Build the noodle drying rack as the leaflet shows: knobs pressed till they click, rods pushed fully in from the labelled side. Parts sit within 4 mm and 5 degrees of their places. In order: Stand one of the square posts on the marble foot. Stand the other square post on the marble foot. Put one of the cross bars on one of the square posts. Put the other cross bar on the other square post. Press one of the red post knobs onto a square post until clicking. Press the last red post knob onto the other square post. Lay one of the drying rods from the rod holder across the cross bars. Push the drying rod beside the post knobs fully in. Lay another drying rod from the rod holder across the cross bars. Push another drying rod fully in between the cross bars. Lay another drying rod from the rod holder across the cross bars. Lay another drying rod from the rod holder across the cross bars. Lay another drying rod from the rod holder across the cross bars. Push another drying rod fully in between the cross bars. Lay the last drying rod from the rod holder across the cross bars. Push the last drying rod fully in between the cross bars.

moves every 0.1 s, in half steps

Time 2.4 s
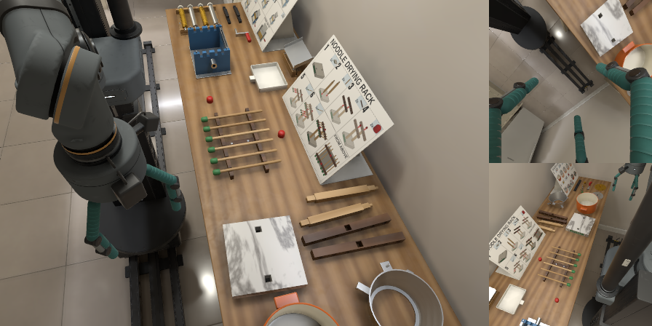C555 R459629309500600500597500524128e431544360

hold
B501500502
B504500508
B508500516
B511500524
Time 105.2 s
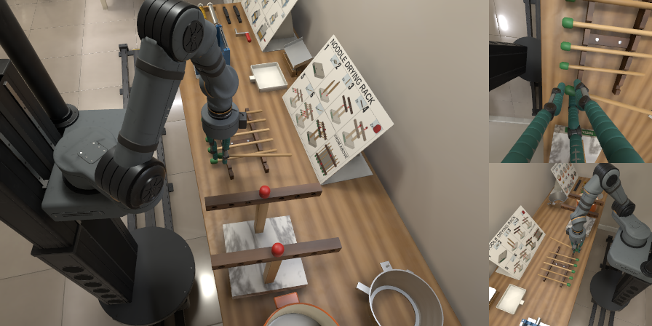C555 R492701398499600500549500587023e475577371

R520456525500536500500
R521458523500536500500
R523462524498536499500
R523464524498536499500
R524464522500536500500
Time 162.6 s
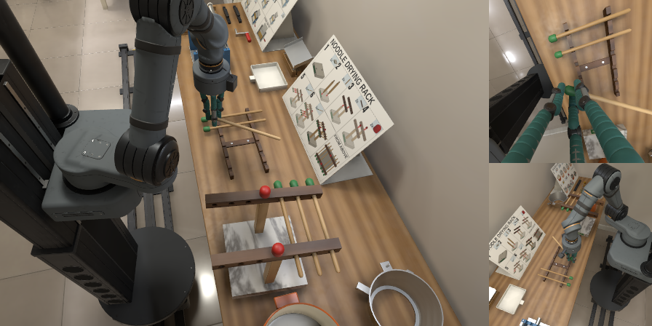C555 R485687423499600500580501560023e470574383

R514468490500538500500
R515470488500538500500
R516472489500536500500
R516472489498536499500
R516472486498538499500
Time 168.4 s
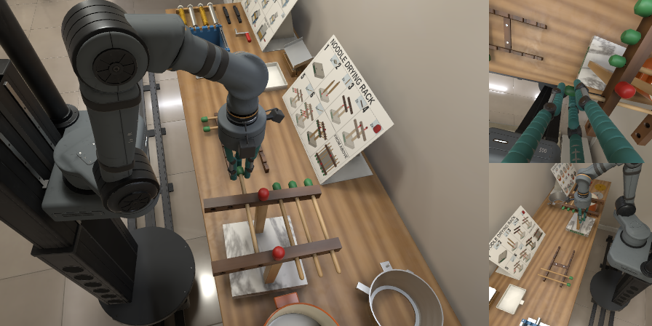C555 R505668360500600497594499467023e460564338

R500498488
R502500489
R501500491
hold
hold
hold
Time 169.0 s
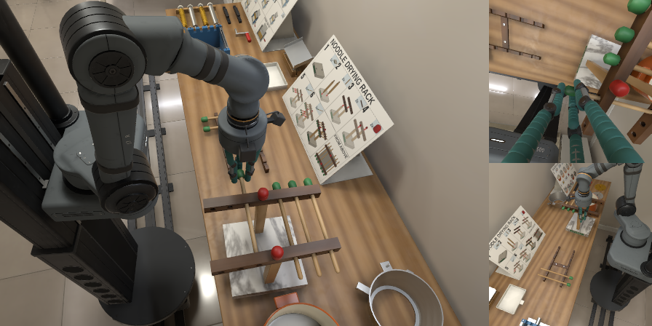C555 R506668357500600497594499467023e460564337

R504500500500502500500
R507498500500504500519
hold
hold
hold
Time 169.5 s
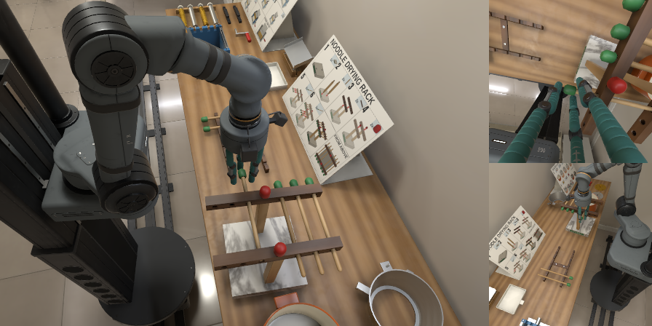C555 R507667357500600497594499465040e460564337

hold
hold
R500500504
R495500523502498501500
R493500541503498499489
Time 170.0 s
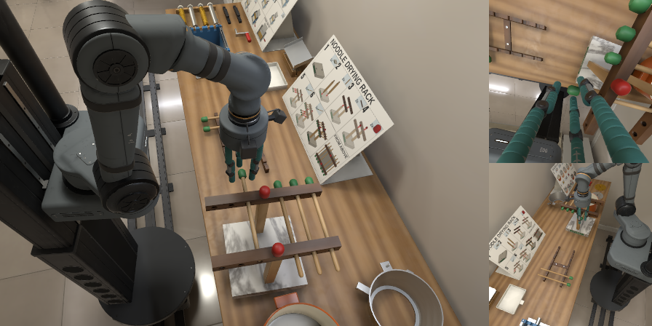C555 R506667361500600498594499466042e460564338

R500500548503498499500
R509496541
R515494524
R518494509
R512498500
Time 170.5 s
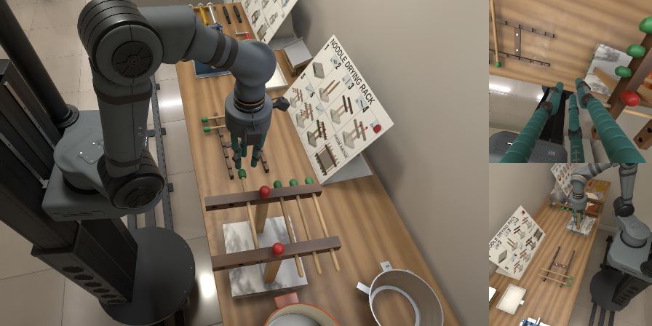C555 R509666368500600499594500466031e464565342

hold
hold
hold
R507502485
R511504472500502500500
R512504463
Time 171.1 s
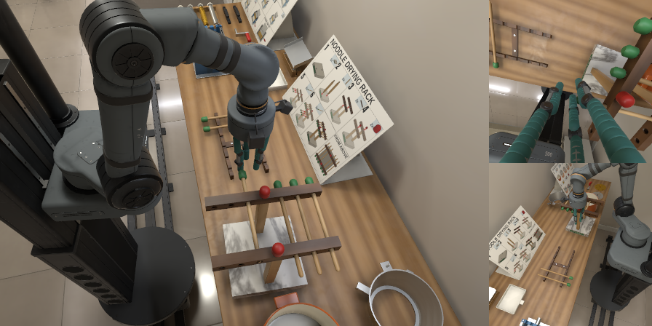C555 R510667365500600499594500466031e464565341

R510500459
R508500462e499502476
R507500467e500502478
R504500472
R504500483
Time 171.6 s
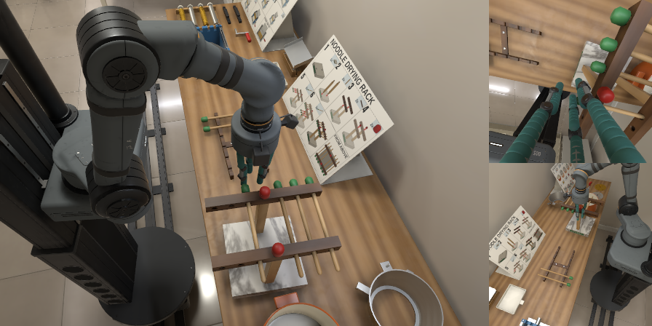C555 R512667356500600499594500466031e464565336

R502500494
hold
hold
hold
hold
R500500504
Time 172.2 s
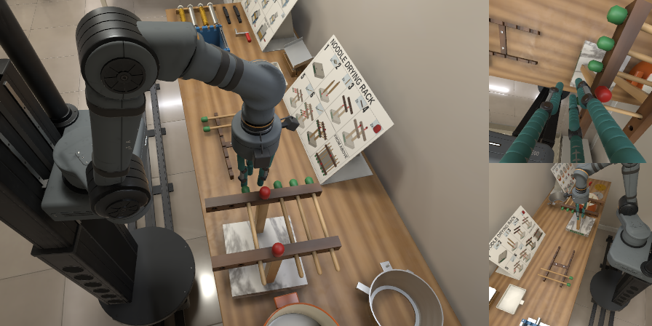C555 R512667354500600499594500466031e464565336

R495500526500498500500
R488502552500494500507
R478508571500484500500
R471514579500472500500
R466516578500464500500
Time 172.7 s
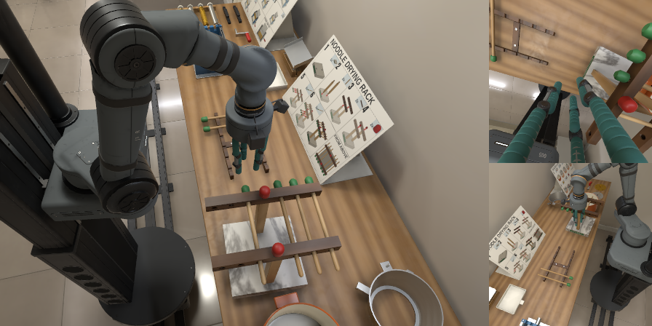C555 R508669369500600499597499477038e465565342

R466516575502462501500
R467516574502462501500
R466518571502462501500
R466520571502462501500
R467520569502462501500
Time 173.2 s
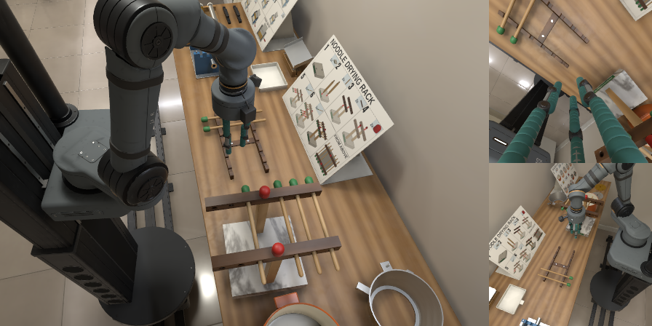C555 R499674389500600499599500514038e467566353

R468520568502464501500
R470522566502464501500
R471524564500462500500
R472526563500462500500
R471530560502464501500
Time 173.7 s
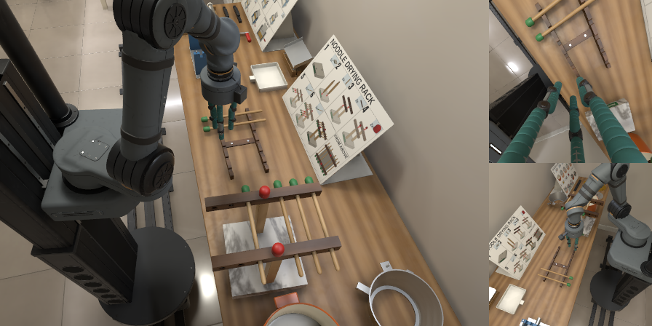C555 R491680407500600498588500548038e469569368

R470530557502464501500
R472532555502462501500
R472536555502462501500
R474538555502462501500
R474540552502462501500
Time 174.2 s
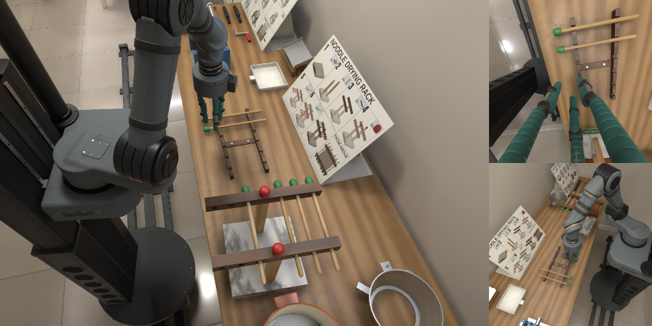C555 R484690423500600499565501576038e470574384

R475542550503464499500
R476544549503464499500
R477544547502464501500
R477544543502468501500
R484548532500476500500e496538540
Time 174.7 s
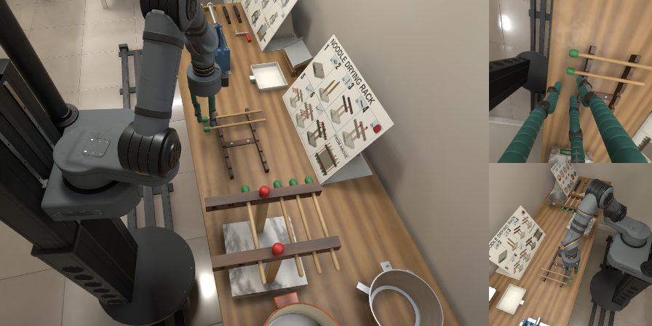C555 R478701435500600499539501592038e469583400

R490550520501484498500
R495542508503492499500
R498528503
R500514500
hold
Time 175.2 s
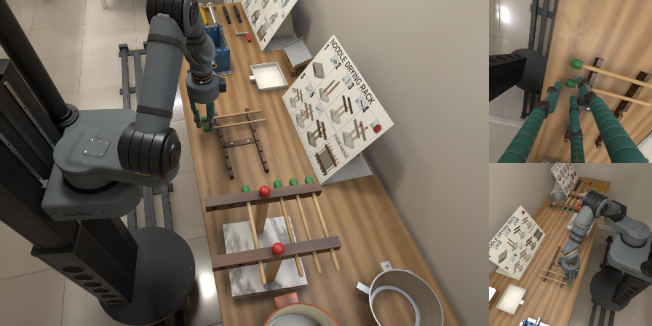C555 R476712439500600499529501596038e468590406

hold
hold
R500512500500498500500
R500524500
R500530500
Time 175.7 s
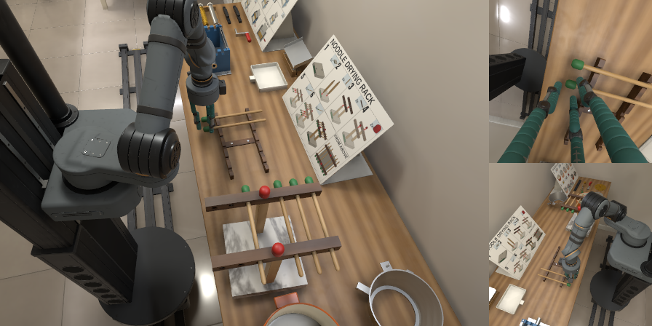C555 R475713439500600499528501596038e469591407

R500530500
R500524500
R500516500
R500508500
hold
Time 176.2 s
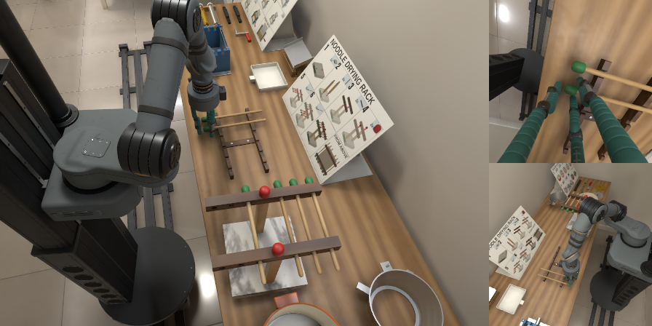C555 R475720439500600499528501596038e469595409

hold
R500500500500500500462
hold
hold
hold
hold
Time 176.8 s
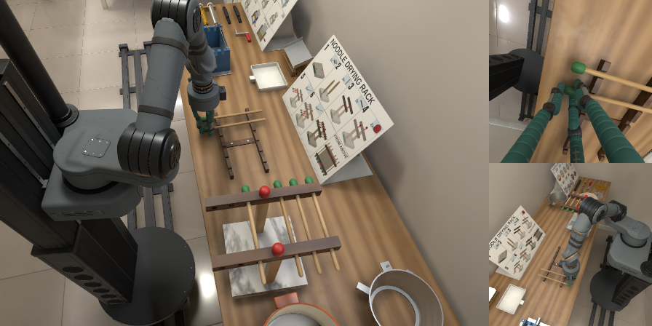C555 R475720439500600500528500596024e469595409

hold
hold
hold
hold
hold
R502474497
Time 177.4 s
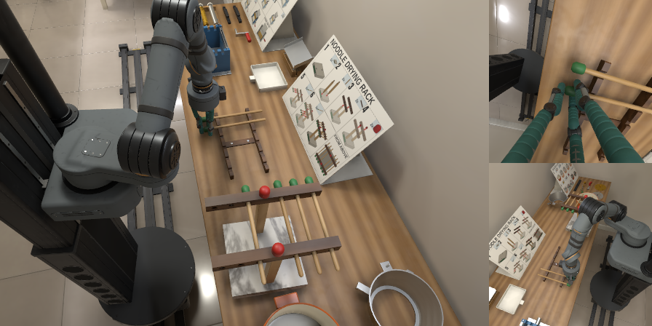C555 R475720439500600500528500596023e469595409

R500446496500502500500
R502430494500514500500
R502430489499526502500
R505438489499534502500
R504446486498538499500
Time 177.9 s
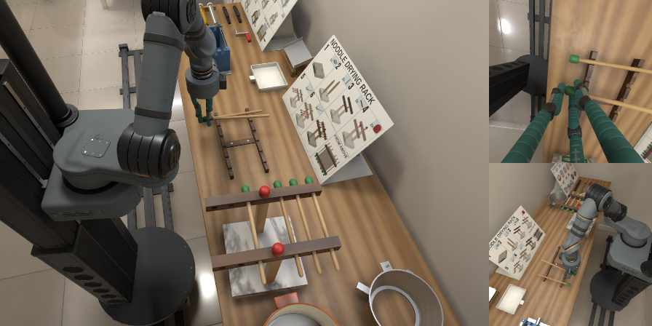C555 R476705437500600500541500591023e468584400

R505450484498538499500
R505452484500536500500
R508456484499536502500
R506460483499538502500
R506462483500538500500
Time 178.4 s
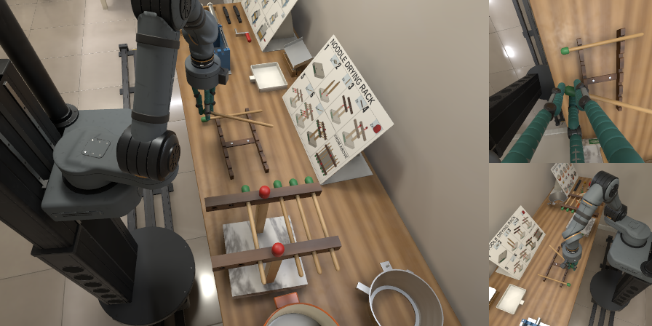C555 R478690432499600500573500568023e467576390

R507462481498536499500
R509464479498536499500
R509468479500538500500
R510470478499538502500
R510472473499536502500
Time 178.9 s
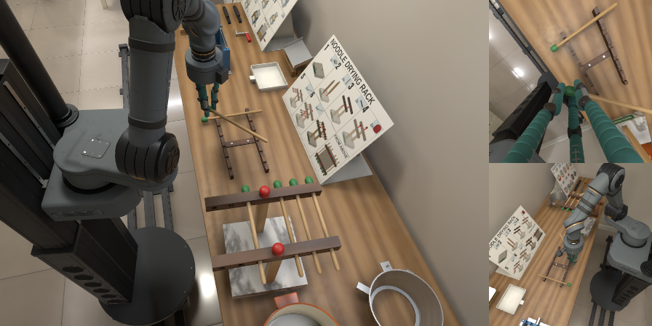C555 R480681427499600501592500538023e467571381

R512472470500536500500
R512472467498536499500
R510472462498536499500
R513474458500536500500
R513476454500536500500
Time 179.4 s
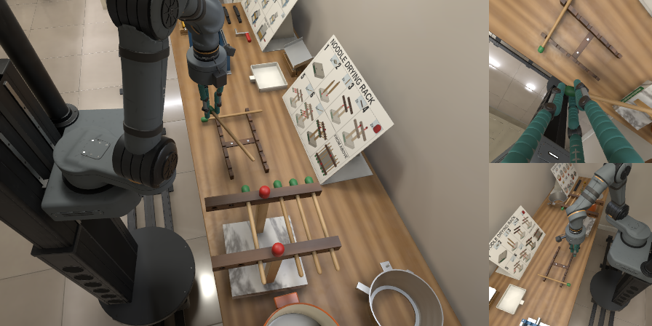C555 R483673417500600501600500504023e465567369

R514476449499538502500
R514478449499536502500
R514480452497532501500
R513484454498526499500
R511488457498518499500
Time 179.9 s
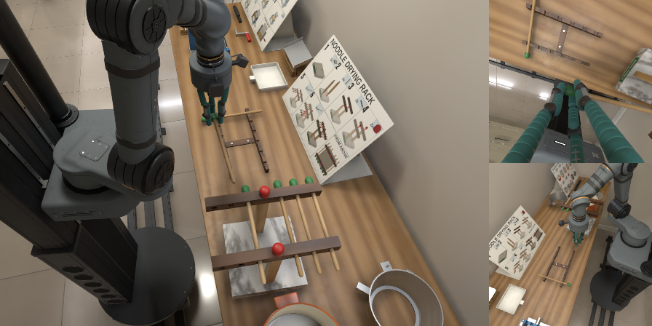C555 R487667403500600501596501473023e463565357

R509492463500510500500
R506498473
R503500488
R501500498497500501500
R500500500
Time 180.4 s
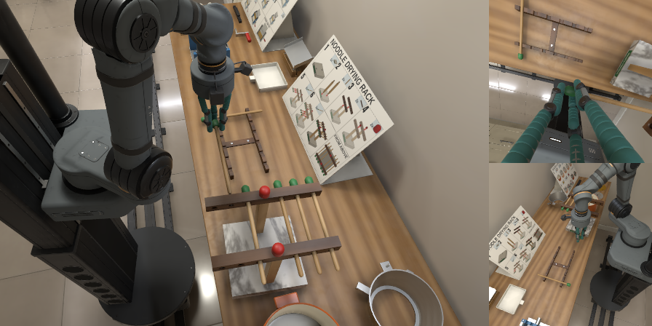C555 R488666397500600501595501468023e461564352

hold
hold
R500506496498502499500
R503510492498504499500
R505506484498502499500
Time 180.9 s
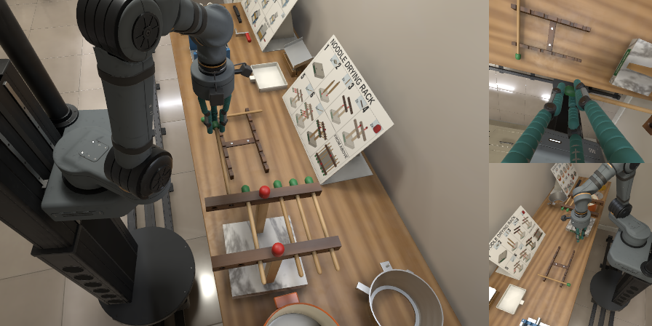C555 R488667397500600500594500467023e462564353

R507502478
R506500475
R505500474
R504500479
R504500483
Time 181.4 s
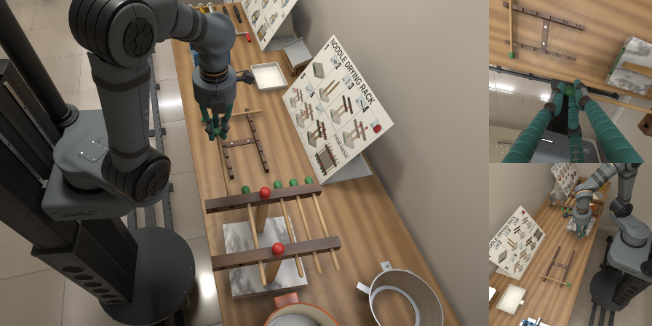C555 R490667390500600500594500467023e460564349

hold
hold
R500500500
hold
hold
R505500474
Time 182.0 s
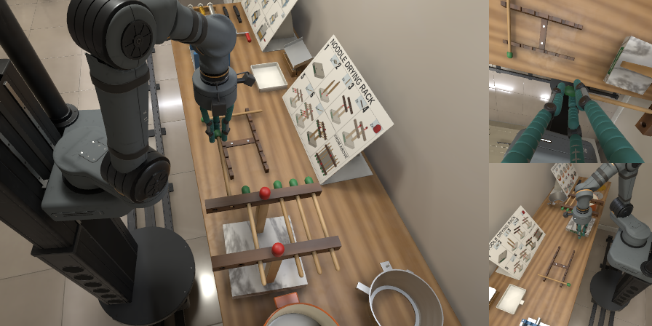C555 R490667389500600499594500467023e460564348

R510500447
R515500429
R515500424
R517500430
R515500440
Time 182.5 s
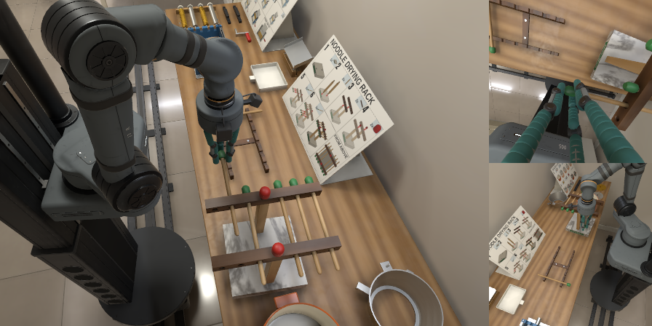C555 R493667372500600500594500467023e456563338

R509500456
R505500470
R503500485
hold
hold
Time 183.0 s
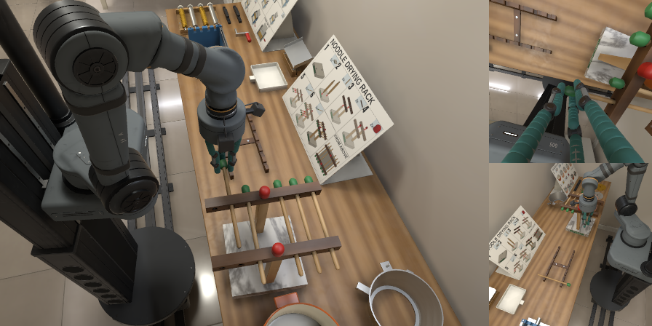C555 R495668365500600499594500467023e454563335

hold
R498500499
R499502494498502499500
R499502490
R499502487496500500500
R499502487
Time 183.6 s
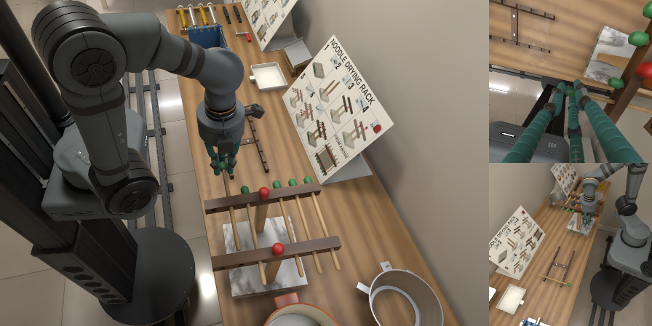C555 R495668363501600499594499466023e453563335

R500502488497502501500
R500500488
R502500489
R502500489
R502500489
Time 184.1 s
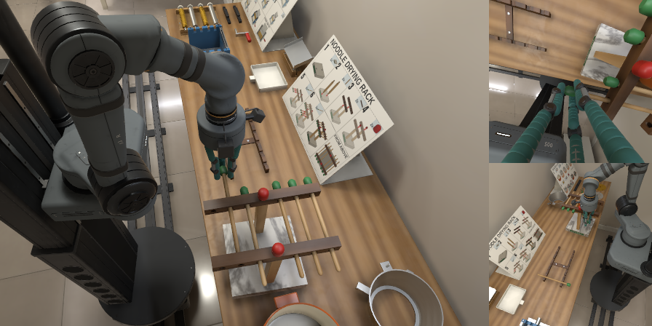C555 R495668360500600497594499466023e453563334

R503498488
R503498488
R502500489
R500500488
R500500488
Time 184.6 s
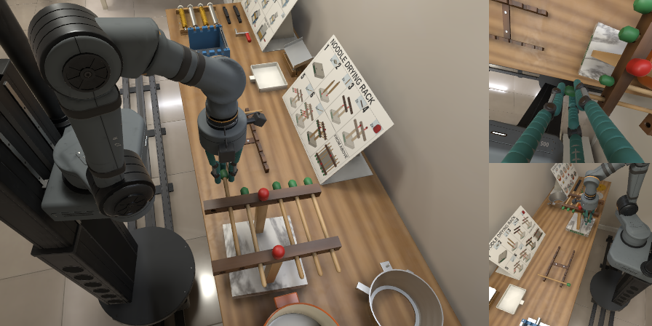C555 R495668357500600497594499466023e452563333

R502498489
R503500492
hold
R500500500
hold
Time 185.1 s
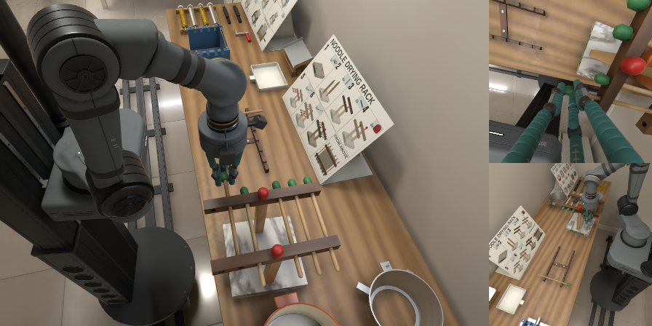C555 R496668355500600497594499466023e452563333

hold
hold
R501498503500502500500
R503498507
R505498508500504500500
R503498507500502500519
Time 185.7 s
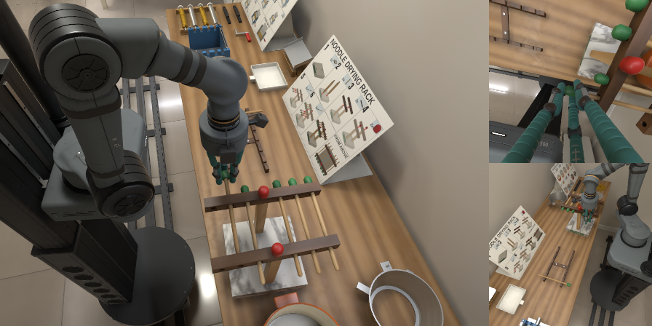C555 R496668357500600497594499465023e453563333

hold
hold
hold
hold
hold
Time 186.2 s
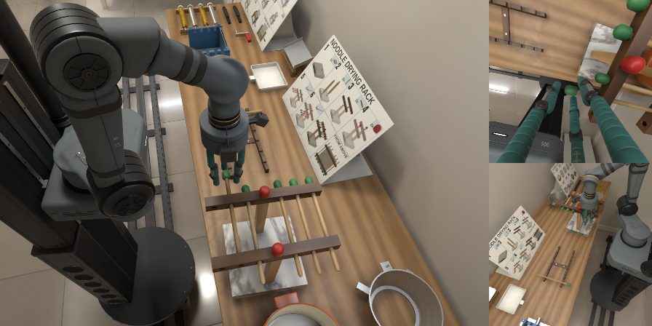C555 R496668357500600497594499465042e453563333

R500500504
R496500521502500501500
R495500542503500499489
R501498546503498499500
R509496541
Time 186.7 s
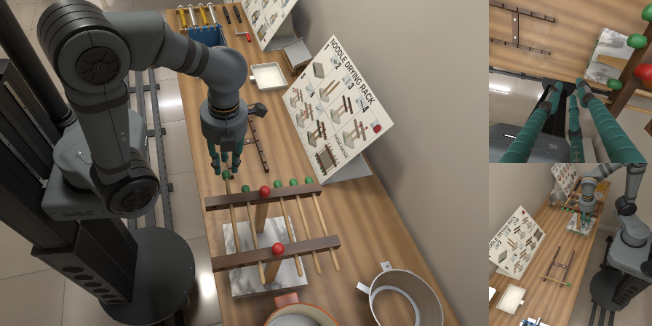C555 R496667365500600499594499466031e455563336

R515494524
R518496509
R513498501
hold
hold
hold
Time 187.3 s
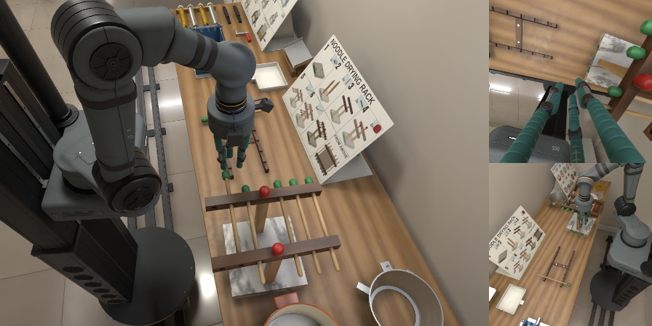C555 R499667367500600499594500465031e458563338

R505500484
R512500470
R512500460
R511500457
R507500459
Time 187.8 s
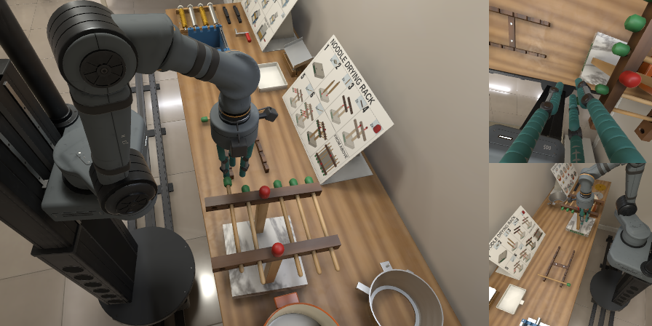C555 R502667359500600499594500466031e457563335

R507500464
R506500473
R505500482
R502500489
hold
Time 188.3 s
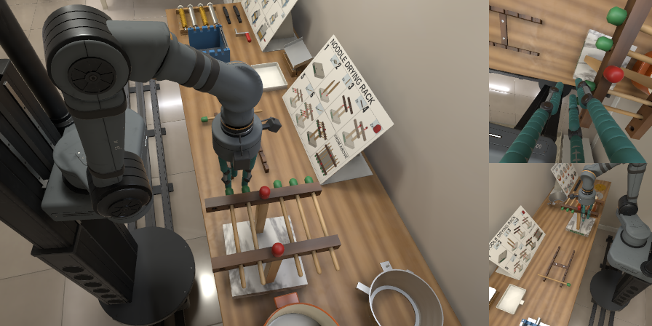C555 R503667353500600499594500465031e456563333

hold
hold
R495502526
R489502550500496500507
R482506569500486500500
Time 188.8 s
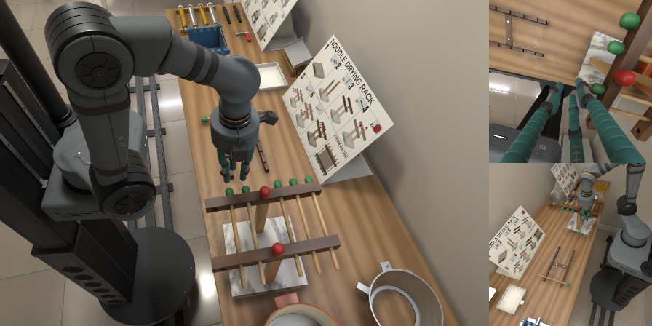C555 R501667360500600499595499468031e456563335

R478510579500474500500
R475514579499468502500
R475514576501466503500
R475514576502464501500
R474514574503464499500e513510535
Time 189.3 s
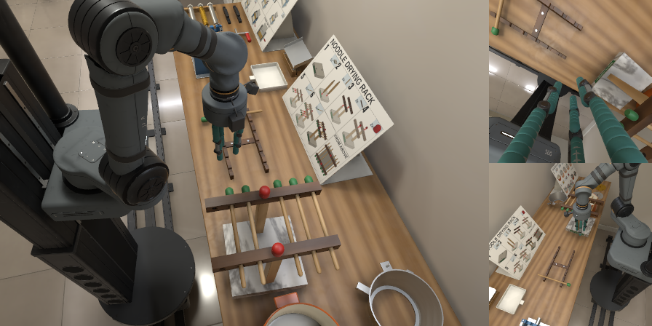C555 R495671382500600498600500499038e461564346

R474516574502466501500
R475518572502466501500
R479520574502464501500
R477522573502464501500
R475522572503466499500
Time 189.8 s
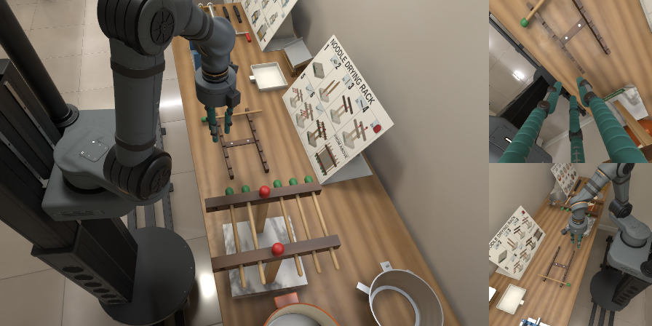C555 R488677402500600498595500532038e465567360

R475522569502466501500
R476524570502464501500
R478526571502464501500
R477528569502466501500
R477530566503466499500
